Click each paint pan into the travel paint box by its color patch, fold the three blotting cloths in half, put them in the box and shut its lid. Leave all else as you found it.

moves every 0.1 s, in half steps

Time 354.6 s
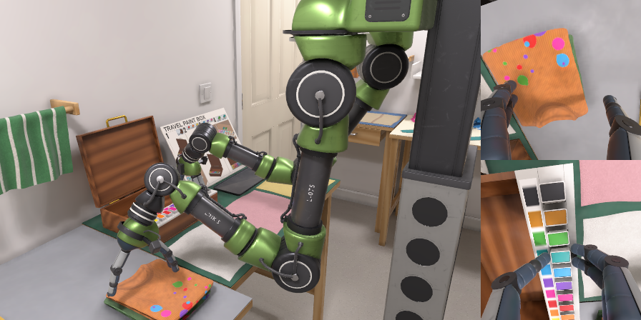C520 R453641541500600500583500444031t500476645i512523646m488524646e549612520 L440637429500600500420500440126t500575645i512426647m488426647e527624423

R501478501500498500500
R501476501501498499500t500499500
R501482501i500501500m500501500
R503488500503498500500
R503496500t500499500
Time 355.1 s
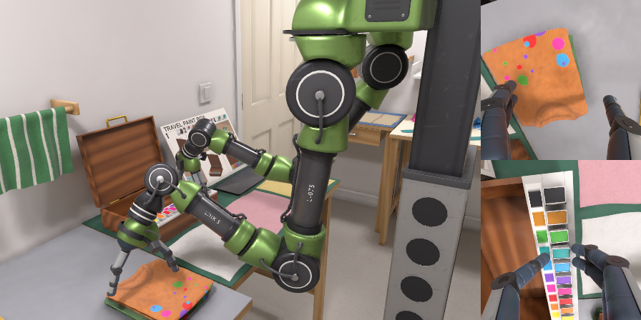C520 R453637541500600500583500444032t500475645i512524646m488524646e548611520 L440637429500600500420500440126t500575645i512426647m488426647e527624423

hold
hold
Rt500506500i500494500m500495500
Rt500511500i500489500m500489500
Rt500511500i500489500
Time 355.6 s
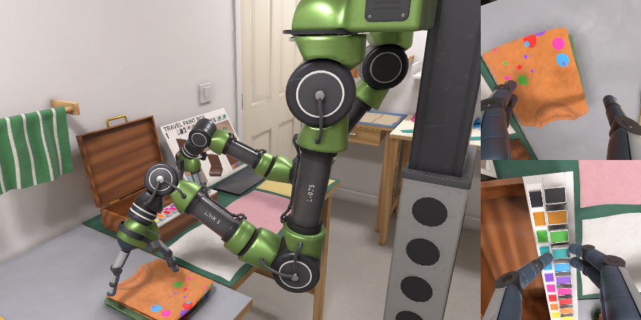C520 R453637541500600501583500445020t500481645i512518647m488518646e548611520 L440637429500600500420500440126t500575645i512426647m488426647e527624423

Rt500505500i500496500m500496500
Rt500505498i500496499m500497499
Rt500503500i500496500m500496500
hold
Rm500497501
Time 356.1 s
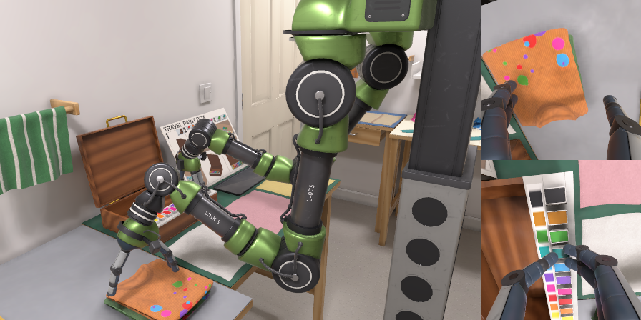C520 R453637541500600501583500445008t500487645i512512646m488512646e548611520 L440637429500600500420500440126t500575645i512426647m488426647e527624423

Rt500503499i500497499m500498499
Rt500501500i500499500m500499500
Rt500503499i500498499m500498499
Rt500506498i500495499m500495499
Rt500499501i500501501m500500501
Ri500502501
hold
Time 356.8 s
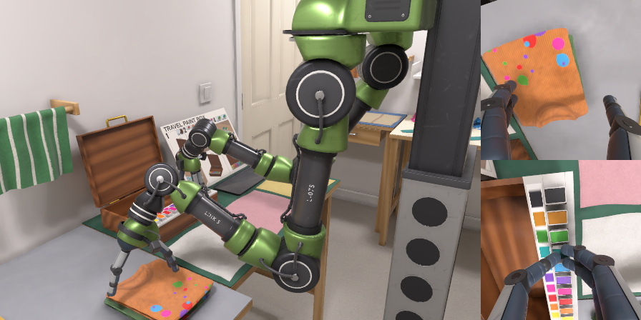C520 R453637541500600501583500445001t500491644i512509646m488509646e548611520 L440637429500600500420500440126t500575645i512426647m488426647e527624423

hold
hold
R503502500
R503504500
R503506500
R503506500
